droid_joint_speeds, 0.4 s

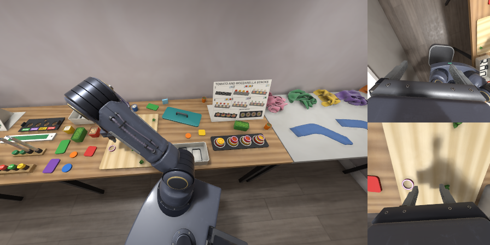R joints -15 47 -39 92 12 44 41, 500 -298 857, -1 0 -100, -89 -46 1, 55. L joints 68 -14 66 81 -8 103 -5, 335 271 1249, 0 0 -100, 0 -100 0, 110. Torso joints 516. Base. Head -70 52. Camera -2 -71 1523, 21 -58 -79, -94 -34 0

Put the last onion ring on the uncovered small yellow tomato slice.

[0.02, 0.48, 0.12, -0.56, 0.10, 0.14, 0.24, 0.50, 0.00, 0.00, -0.01, 0.00, 0.00, 0.00, 0.00, 0.00, 0.000, 0.000, 0.000, 0.000, 0.00, 0.00]
